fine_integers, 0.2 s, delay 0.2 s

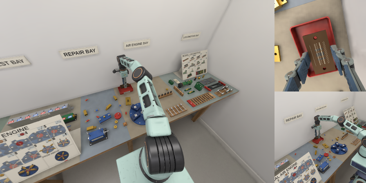R 726 -57 79, 0 1 -100, 100 0 0, 49. Base. Camera -5 104 714, 65 -27 -71, -38 -92 0
72584,-5666,7855,-22232,-22153,-86,4934,0,0,0

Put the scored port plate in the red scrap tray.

71811,-5778,5452,-22232,-22154,-94,3799,0,-6,1
